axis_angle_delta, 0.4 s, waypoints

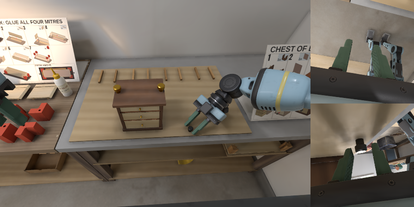R 462 -159 33, -36 65 -67, -87 -49 0, 33. L 374 304 259, 0 0 -100, 0 -100 0, 36. Base. Head -3 50. Camera 186 -4 518, 64 -3 -77, -5 -100 0

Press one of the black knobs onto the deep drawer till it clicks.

right position: 0.0 -0.1 -0.4; rotation: -0.39 -0.65 -0.65 0.2; gripper: 1.4
left position: 0.0 0.0 0.0
base: 0.0 0.0 0.0
head: -0.1 0.0
